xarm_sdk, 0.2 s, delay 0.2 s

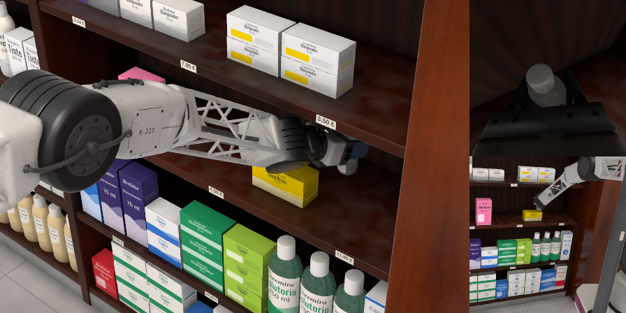R 1119 254 106, 95 -9 -31, -10 -100 0, 49. Camera 120 -687 1036, 48 66 -58, 80 -60 -2
arm.set_servo_cartesian([1118.9, 254.0, 105.9, 179.6, -72.0, -5.2])
arm.set_gripper_position(443)

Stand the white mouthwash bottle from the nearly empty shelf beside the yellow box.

arm.set_servo_cartesian([1092.9, 341.8, 108.6, 179.6, -72.1, -4.8])
arm.set_gripper_position(434)
